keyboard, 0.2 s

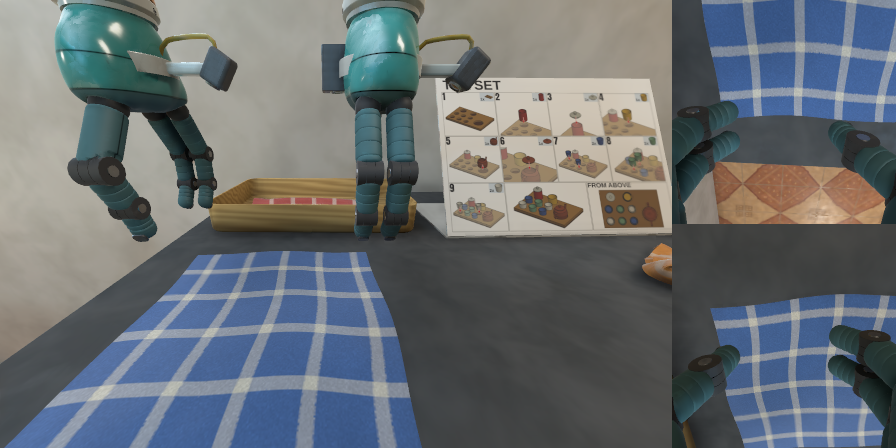R 35 73 216, 0 100 0, 1 0 -100, 61, tips 0 -40 146, 12 39 147, -12 39 147. L -165 71 215, 1 100 1, 1 1 -100, 62, tips 0 40 146, 12 -39 147, -12 -39 147. Base. Head 0 23. Camera 975, 0 39 92, 100 0 0

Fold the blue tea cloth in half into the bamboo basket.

R> a4 f12 s28 k1 L> f12 s28
